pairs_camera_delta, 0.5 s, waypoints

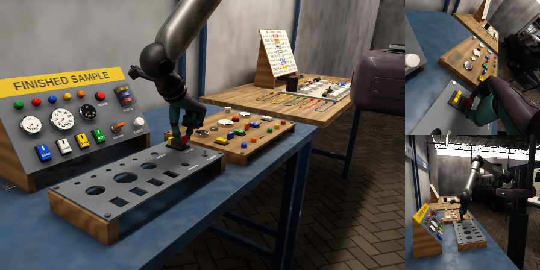R -51 5 841, -4 94 33, 57 -25 78, 12, tips 16 29 124, 15 67 125, 7 45 62, -10 43 56, -22 42 51. Base. Camera 335, 4 -94 -33

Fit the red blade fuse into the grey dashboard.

position x=-1 y=+12 z=+5 rotation rx=-0.1 ry=-0.1 rz=-0.3 grip=-12 thumb thumb_x=+3 thumb_y=+22 thumb_z=-7 index index_x=+4 index_y=-22 index_z=-7 middle middle_x=+0 middle_y=-1 middle_z=+1 ring ring_x=+0 ring_y=-1 ring_z=+0 little little_x=+0 little_y=+0 little_z=+0 | base forward=+0 left=+0 turn_left=+0.0
